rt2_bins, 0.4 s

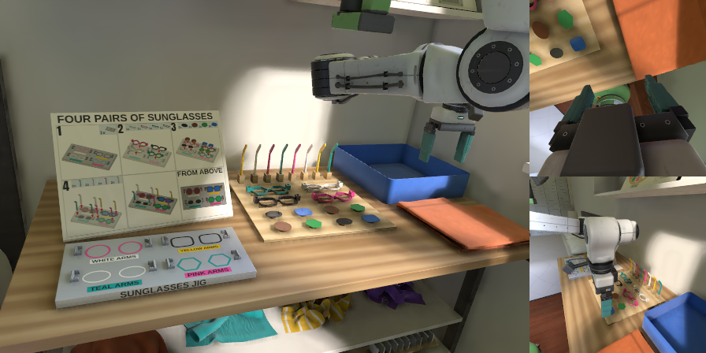R 677 -217 233, 0 0 -100, 0 -100 0, 94. Base. Camera -121 451 508, 90 -23 -37, -21 -97 9

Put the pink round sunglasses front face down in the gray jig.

0 128 128 128 128 128 128 0 161 148 128
